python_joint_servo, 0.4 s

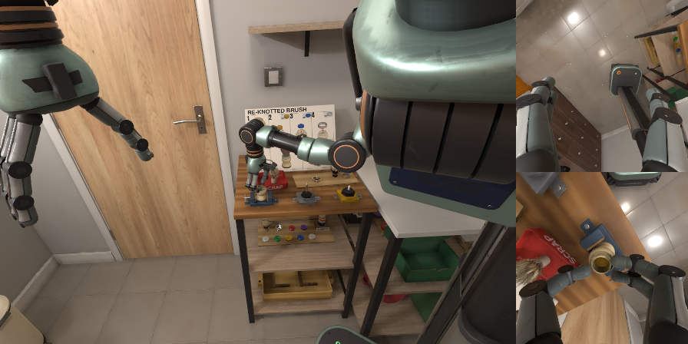R joints 25 -9 71 -13 -98 -89, 547 -186 75, -2 -8 -100, -3 100 -8, 25, tips 0 -23 129, 12 19 131, -12 19 131. L joints -5 143 117 -42 64 -73, 411 362 478, 0 0 -100, 0 -100 0, 126, tips 0 75 145, 12 -74 147, -12 -74 147. Torso joints 827. Base. Camera 84 460 636, 50 -69 -53, -83 -56 -5
right.servo_j([0.445, -0.155, 1.236, -0.222, -1.708, -1.560])
right.gripper.move(0.025)
right.move_thumb(0.000, -0.023, 0.129)
right.move_index(0.012, 0.019, 0.131)
right.move_middle(-0.012, 0.019, 0.131)
left.servo_j([-0.085, 2.497, 2.035, -0.725, 1.123, -1.269])
left.gripper.move(0.126)
left.move_thumb(0.000, 0.075, 0.145)
left.move_index(0.012, -0.074, 0.147)
left.move_middle(-0.012, -0.074, 0.147)
torso.move(0.827)
base.move(0.000, 0.000, 0.000)

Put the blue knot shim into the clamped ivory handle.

right.servo_j([0.431, -0.141, 1.306, -0.200, -1.761, -1.550])
right.gripper.move(0.026)
right.move_thumb(0.000, -0.022, 0.129)
right.move_index(0.012, 0.021, 0.131)
right.move_middle(-0.012, 0.021, 0.130)
left.servo_j([-0.084, 2.497, 2.036, -0.725, 1.123, -1.268])
